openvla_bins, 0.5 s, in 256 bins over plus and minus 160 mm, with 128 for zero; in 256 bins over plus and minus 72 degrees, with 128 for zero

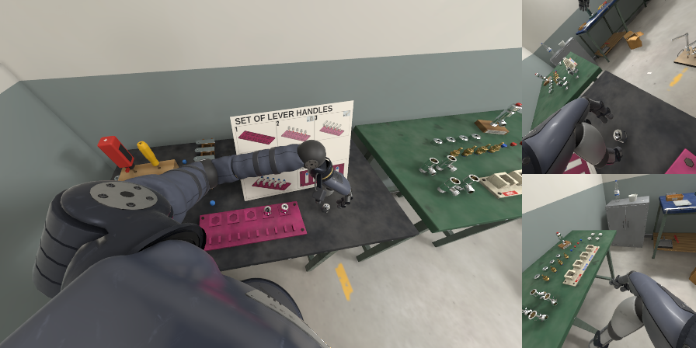R 827 173 284, -25 -5 97, 97 -4 24, 96, tips 15 -12 123, 21 106 124, 4 106 125, -13 107 122, -28 104 102. L 226 93 577, -1 62 78, -99 -9 6, 53, tips 15 -13 124, 24 -81 126, 6 -81 125, -10 -41 66, -21 -39 59. Base. Head 35 52. Camera 1458, 0 -61 -79

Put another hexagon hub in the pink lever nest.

128 128 128 128 128 128 255 128 128 128 128 128 128 128 128 128 128 128 128 128 128 128 129 129 130 128 128 127 117 128 124 128 128 132 128 128 132 128 128 128 128 128 128 128 128 128 128 128 128
